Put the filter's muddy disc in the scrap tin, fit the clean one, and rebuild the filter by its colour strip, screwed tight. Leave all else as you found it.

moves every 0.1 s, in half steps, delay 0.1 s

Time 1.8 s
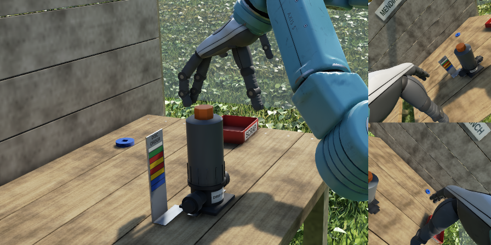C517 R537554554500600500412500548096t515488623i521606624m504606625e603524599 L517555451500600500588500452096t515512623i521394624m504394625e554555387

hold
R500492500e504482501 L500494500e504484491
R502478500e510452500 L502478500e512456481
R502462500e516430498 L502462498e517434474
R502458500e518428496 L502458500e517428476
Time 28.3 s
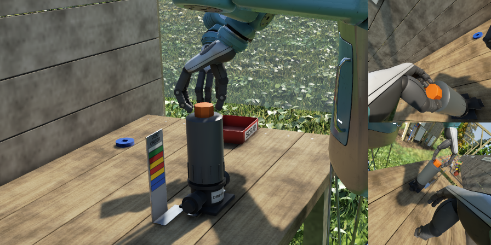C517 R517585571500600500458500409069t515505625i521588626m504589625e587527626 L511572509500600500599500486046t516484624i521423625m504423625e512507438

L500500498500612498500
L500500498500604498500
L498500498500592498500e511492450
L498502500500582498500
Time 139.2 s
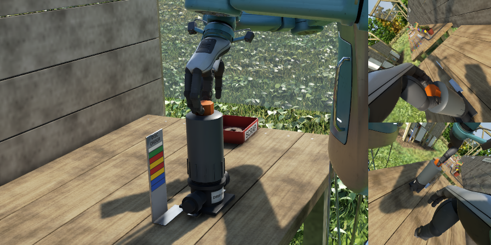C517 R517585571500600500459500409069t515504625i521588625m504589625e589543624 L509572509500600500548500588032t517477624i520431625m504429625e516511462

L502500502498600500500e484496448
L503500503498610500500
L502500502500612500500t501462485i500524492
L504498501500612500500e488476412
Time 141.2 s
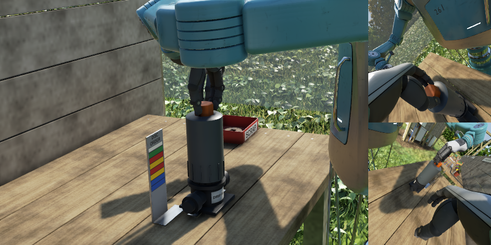C517 R517585571500600500459500409069t515504625i521588625m504589625e589543624 L511572508500600500428500431032t515477624i522431625m504428625e512523424

L495502497498612500500e498486611
L496500499498612502500
L496500499498614502500e514482606
L496500501498614502500e520468596
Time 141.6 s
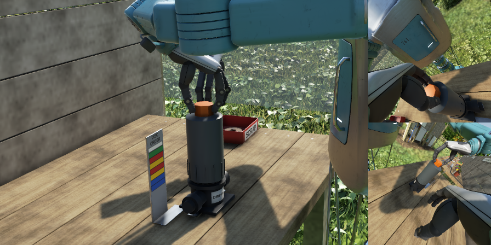C517 R517585571500600500459500409069t515504625i521588625m504589625e589543624 L510572508501600500400501504032t515477624i522432625m504429625e512523445

L496502501498600502500t501474492i499515496m500510497
L498500500498558500500t500494499i500504499m500502499
Lt500501500i500499500m500499500
L500500498500504502500t499501500i500498500m500498500
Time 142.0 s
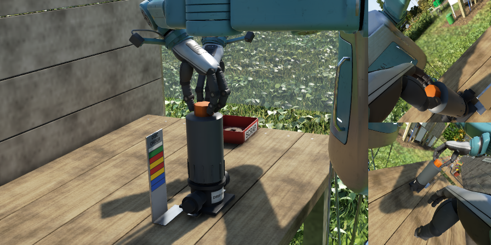C517 R517585571500600500459500409069t515504625i521588625m504589625e589543624 L510573508501600500417501556034t516479625i522431625m504428625e515519460

Lt499501500i500498500m500498500
Lt499501500i500498500m500497500
L500502500t500504499i500496500m500496500
Lm500498500
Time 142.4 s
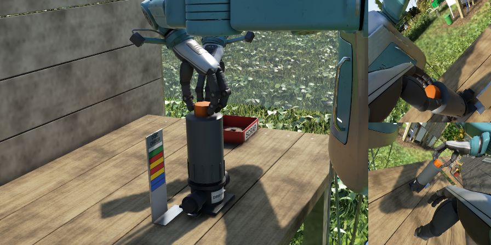C517 R517585571500600500459500409069t515504625i521588625m504589625e589543624 L510573508500600500418500557039t515481625i522429625m504425625e515519460

Lt500501500
Li499498500m500501500
L500500502500486500500t500500501i499497500m500499500e499494494
L503500505500446500500
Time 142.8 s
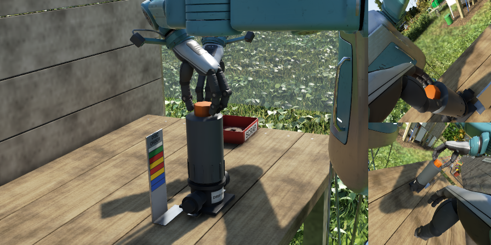C517 R517585571500600500459500409069t515504625i521588625m504589625e589543624 L510573508500600500417500556043t515483624i521425625m504424625e515519460

L504500507500410500500t500501500i500498500
L503500503500392500500e480506420
L500500500500388500500
L500500500500388500500e491498387
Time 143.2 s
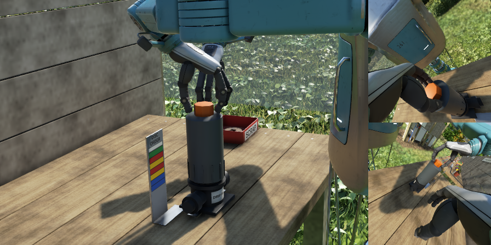C517 R517585571500600500459500409069t515504625i521588625m504589625e589543624 L510573509500600499400499496046t515484625i521423625m504423625e512520450

L502500500502388500500
L500500500502388500500e504482392
L500500500502390500500
L500498500502398502500
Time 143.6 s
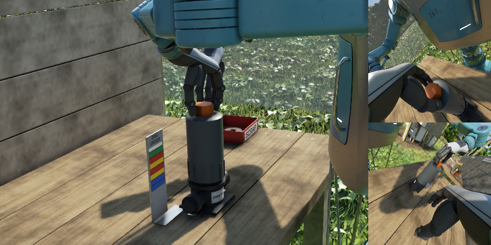C517 R517585571500600500459500409069t515504625i521588625m504589625e589543624 L510573509500600499434499425046t515484625i521423625m504423625e511518428

L502498500502404502500e517434447
L502498500502416500500
L500498500502428500500e515420495
L500500502502436500500
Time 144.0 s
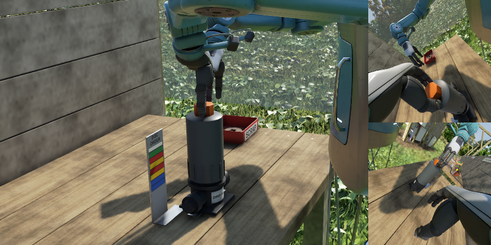C517 R517585571500600500459500409069t515504625i521588625m504589625e589543624 L510573509500600499493499400046t515484625i521423625m504423625e515506417

L502500502502438498500e505478503
Re498506500 L502502500500432498500e494532493
L498500500500424500500e487560495
L496496501502416502500
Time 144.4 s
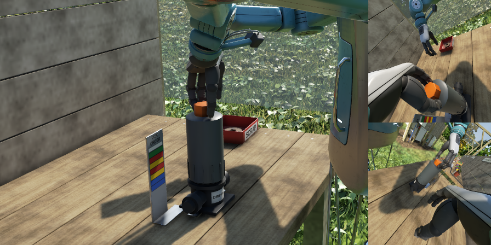C517 R517585571500600500459500409069t515504625i521588625m504589625e589543624 L511573508501600499539499408046t515484625i521423625m504423625e516501417

L498498502502404502500
L498498502502392502500
L498498502500388502500
L498500502500388500500e494504608
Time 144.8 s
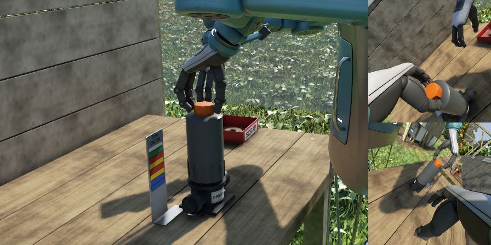C517 R517585571500600500459500409069t515504625i521588625m504589625e589543624 L510573509500600500589500455046t515484625i521423625m504423625e512508425

L500500500500388500500e505494612
L500500500498388500500e511490604
L502500500498388500500e523470603
L502502500500388500500e516510580
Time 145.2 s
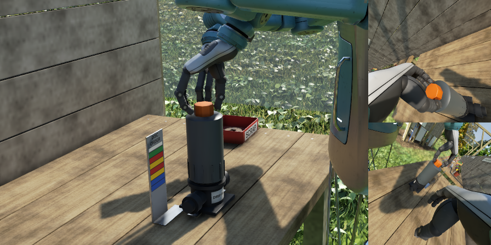C517 R517585571500600500459500409069t515504625i521588625m504589625e589543624 L510573509500600500594500533046t515484625i521423625m504423625e513508447

L498498500500388500500
L500502500500404498500t500495500i500504500m500505500
L500500500498446500500t500489500i500510500m500510500
Lt500496500i500502500m500501500
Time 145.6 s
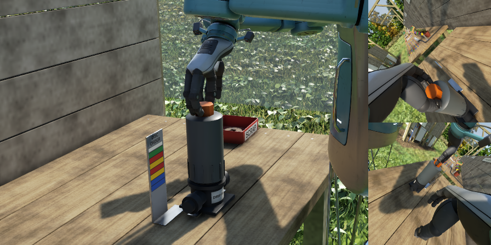C517 R517585571500600500459500409069t515504625i521588625m504589625e589543624 L510573509500600500548500587042t515482625i521425625m504425625e515512461

Lt501486497i500508499m500503499
Lt502472491i499516495m500506497
Lt504461485i499524492m500512496
Li499524492
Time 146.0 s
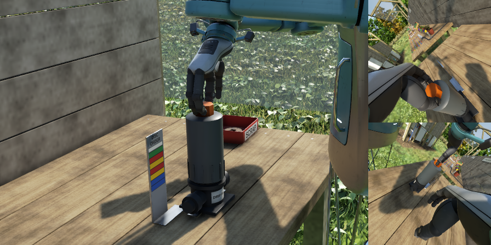C517 R517585571500600500459500409069t515504625i521588625m504589625e589543624 L511573509500600500547500589034t516477624i521428625m504429625e516513462

Lt504462485i499526491m501513496
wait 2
L500500498500544500500e495480479
L500500498500590500500e488484456
L500500498500610500500
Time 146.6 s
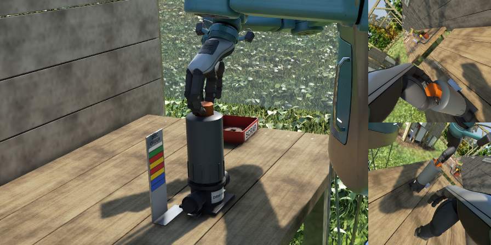C517 R517585571500600500459500409069t515504625i521588625m504589625e589543624 L511573509500600500564500577033t516477624i520428625m504429625e516511461

L498500498500612500500
L498500498500612500500
L498500498500612500500
L498500498500614500500t502462484e497486396
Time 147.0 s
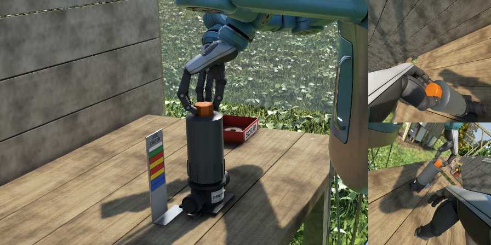C517 R517585571500600500459500409069t515504625i521588625m504589625e589542624 L511573509500600500600500509033t516477624i520428625m504430625e513508446

L498500500500614500500
L498502500500614500500e510496397
L500502498500612500500
L500502498500600500500
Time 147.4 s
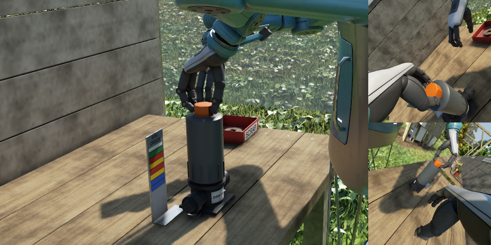C517 R517585571500600500459500409069t515504625i521588625m504589625e589543624 L511573509500600499575499434033t516477624i520428625m504430625e513506425

L500502498500586500500
L500502498500578498500
L500502500500574498500
L498502500500572500500
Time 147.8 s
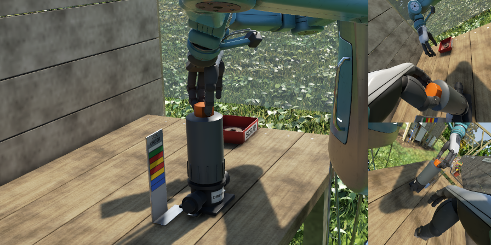C517 R517585571500600500459500409069t515504625i521588625m504589625e589543624 L510573509500600499523499403033t516477624i520428625m504429625e515504416

L498502500500572500500e490566502
L500502500500582500500e487604515
L500502500500594498500t502462485
L500502500500604498500
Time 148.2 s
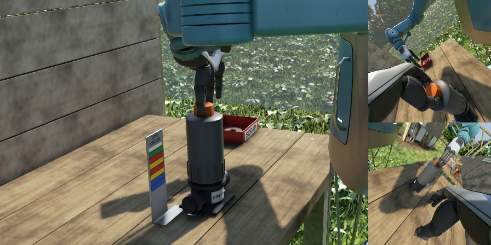C517 R517585571500600500459500409069t515504625i521588625m504589625e589543624 L510573509500600500468500405033t516477624i520428625m504429625e514516416

L500502500500610500500
L500502500500612500500
L500502500498612500500e496500612
L500502500498612500500e503484614
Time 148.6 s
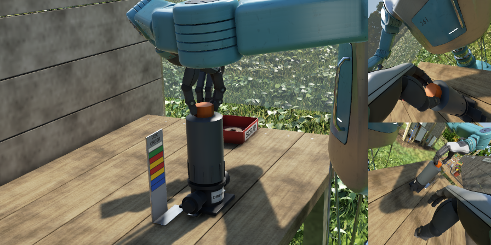C517 R517585571500600500459500409069t515504625i521588625m504589625e589543624 L510573509500600501410501455033t515477624i520428625m504429625e511525432

L500502500498614500500
L502502500498614502500e519476600
L502502500498610502500t502466488i500523493m501511497e521468585
L502500500498580500500t500483496i500511498m500505499
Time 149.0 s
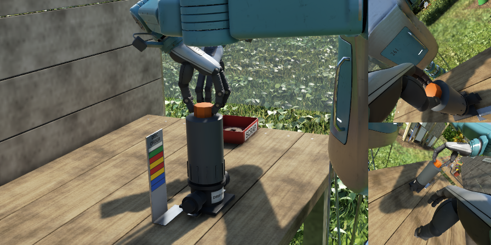C517 R517585571500600500459500409069t515504625i521588625m504589625e589543624 L510573509500600501406500534033t515477624i520428625m504429625e513521454

L502500500496538501500t500500499i500499500m500499500
Lt500501500i499498500
Li499498500m500498500
Lt500501500i500497500m500497500
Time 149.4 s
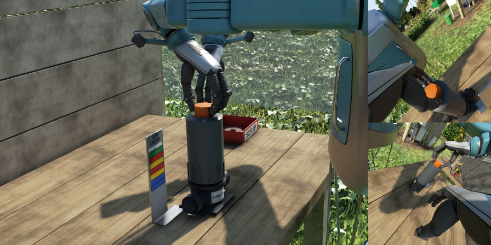C517 R517585571500600500459500409069t515504625i521588625m504589625e589543624 L510573509501600500418501557038t515481624i520427625m504428625e516519462

Lt500501500i500496500m500496500
Lt500502499i500498500m500498500
Lt500502499m500499500
L500500500500468500500t500504500i501500500m500498500
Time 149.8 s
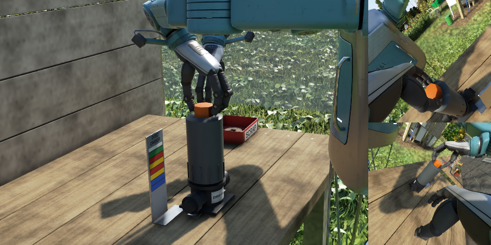C517 R517585571500600500459500409069t515504625i521588625m504589625e589543624 L510573509500600500418500557043t515482624i520424625m504425625e516519462

L500502500502424502500t500502500i501499500e482506449
L498502498502396502500
L498500498500390500500t500499500
L500500500500388500500e487502396
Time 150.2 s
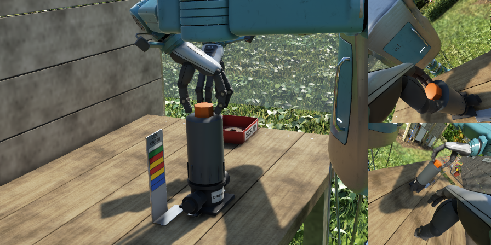C517 R517585571500600500459500409069t515504625i521588625m504589625e589543624 L510573509499600500400499506046t515484624i521423625m504423625e513520452

L500500500502388500500
L500498498502388500500e501486387
L502500498502388500500
L500500500502392500500e513464411
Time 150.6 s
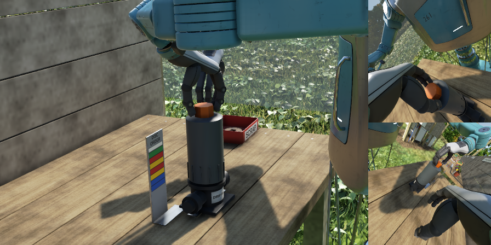C517 R517585571500600500459500409069t515504625i521588625m504589625e589543624 L510573509500600499426499432046t515484624i521423625m504423625e511519431

L500500502502400502500e515444437
L500498500502410502500e516426462
L502498500502422500500
L500498500502432498500
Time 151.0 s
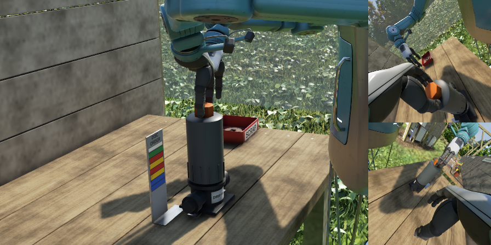C517 R517585571500600500459500409069t515504625i521588625m504589625e589543624 L510573509499600499487499401046t515484624i521423625m504423625e514508417

L502500502502436498500e509458502
Re502502500 L502500502500432500500e500504498
L500500500500424500500
L496498501502416502500
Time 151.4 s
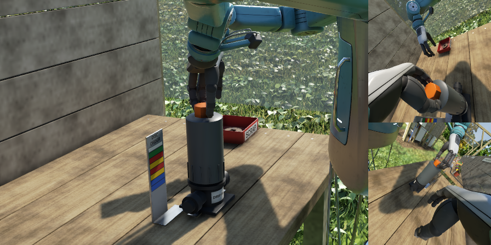C517 R517585571500600500459500409069t515504625i521588625m504589625e589543624 L511573509500600499534499406046t515484624i521423625m504423625e516500417

L497498503502406502500
L499498504502394502500
L498498502502388502500e489504595
L498500500500388500500
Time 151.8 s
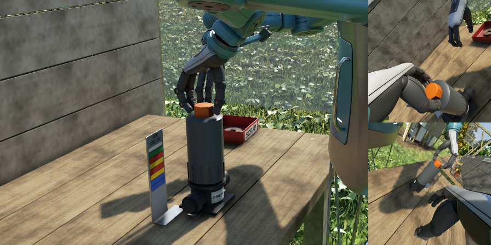C517 R517585571500600500459500409069t515504625i521588625m504589625e589543624 L511573509500600500587500450046t515484624i521423625m504423625e513505425

L498500500500388500500
L500502500500388500500e507514603
L502502500498388500500e517494601
L502500500498388500500
